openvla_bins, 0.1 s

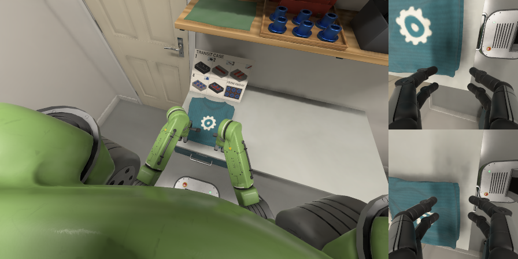R 149 66 733, 6 25 97, -26 94 -22, 60, tips 19 -38 147, 18 38 147, -18 38 147, -18 -38 147. L -50 17 757, 6 24 97, -26 94 -22, 60, tips 18 38 147, 18 -38 147, -18 -38 147, -18 38 147. Base. Camera 831, 0 -44 -90

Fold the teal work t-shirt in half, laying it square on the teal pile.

129 129 126 128 128 128 138 128 126 128 128 130 128 128 130 128 128 125 128 128 127 127 128 128 128 138 128 131 128 128 126 128 128 126 128 128 131 128 128 128 128
